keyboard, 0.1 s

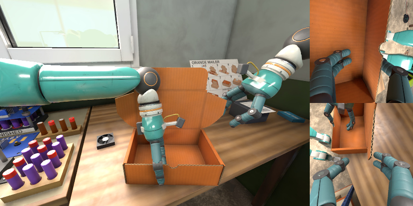R 218 177 313, -57 82 1, 2 0 100, 58, tips 0 -38 145, 12 37 146, -12 37 147. L 14 287 219, 15 92 -36, -2 -36 -93, 50, tips 0 34 145, 12 -33 147, -12 -31 146. Base. Head 9 24. Camera 318, 0 40 92, 100 0 0

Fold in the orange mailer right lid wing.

R> a3 s13 L> z18
